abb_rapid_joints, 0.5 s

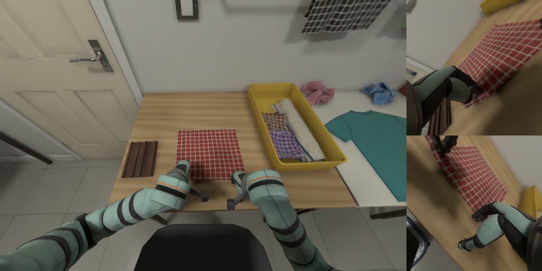R joints 4 13 -31 141 53 -141 81, 294 -120 21, -22 -3 -97, 96 14 -23, 58, tips 13 5 105, 18 75 105, 4 74 105. L joints 25 22 -54 134 40 -134 111, 344 61 33, 6 0 -100, -100 0 -6, 0, tips 12 -42 101, 18 -43 104, 3 -46 104. Torso joints 235. Base. Head 0 46. Camera 141 0 551, 59 0 -80, 0 -100 0
T_ROB_R: MoveAbsJ [4.3,12.8,-31.3,140.9,52.9,-141.3,81.2], vmax, fine, tool0;
T_ROB_R: g_MoveTo 57.5;
T_ROB_R: Set_thumb [12.6,4.5,105.0];
T_ROB_R: Set_index [17.7,75.0,105.1];
T_ROB_R: Set_middle [3.5,74.3,105.3];
T_ROB_L: MoveAbsJ [24.9,22.3,-54.1,134.0,39.9,-134.3,110.5], vmax, fine, tool0;
T_ROB_L: g_MoveTo 0.0;
T_ROB_L: Set_thumb [11.6,-42.3,100.5];
T_ROB_L: Set_index [17.5,-43.0,103.7];
T_ROB_L: Set_middle [2.9,-45.8,104.3];
Set_torso [235.1];
Set_base [0.0,0.0,0.0];
Set_head [-0.1,45.8];

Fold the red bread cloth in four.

T_ROB_R: Set_thumb [12.7,4.2,105.0];
T_ROB_R: Set_index [17.7,74.3,104.8];
T_ROB_R: Set_middle [3.6,74.5,105.4];
T_ROB_L: MoveAbsJ [26.8,25.3,-55.5,138.2,40.0,-133.2,109.0], vmax, fine, tool0;
T_ROB_L: Set_thumb [17.4,-62.7,87.4];
T_ROB_L: Set_index [16.6,-26.4,94.7];
T_ROB_L: Set_middle [4.0,-35.8,99.4];
Set_base [0.2,0.0,0.0];
